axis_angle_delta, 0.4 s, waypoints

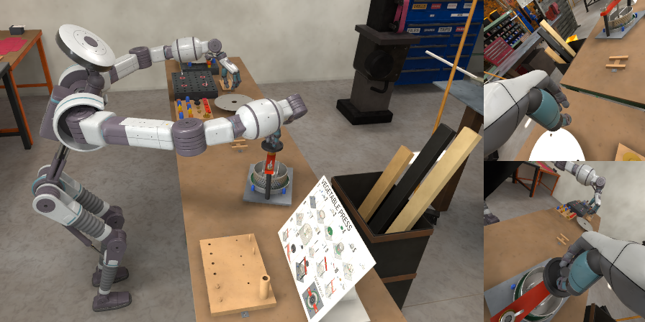R 846 -342 230, -1 3 -100, -7 100 3, 24, tips 21 34 153, 30 79 154, 6 78 154. L 883 415 194, 0 1 -100, -71 71 0, 16, tips 21 -40 153, 30 -76 155, 6 -76 155. Base. Camera 208 -1744 1107, 28 79 -54, 95 -32 3

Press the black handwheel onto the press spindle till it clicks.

right position: 0.0 0.0 0.0; rotation: 0.68 -0.08 -0.73 0.1; gripper: 3.6; thumb: 0.0 -0.7 0.0; index: 0.0 0.8 0.0; middle: 0.0 0.9 0.0
left position: 0.0 0.0 -0.1; thumb: 0.0 0.0 0.0; index: 0.0 0.0 0.0; middle: 0.0 -0.1 -0.1
base: 0.0 0.0 0.0
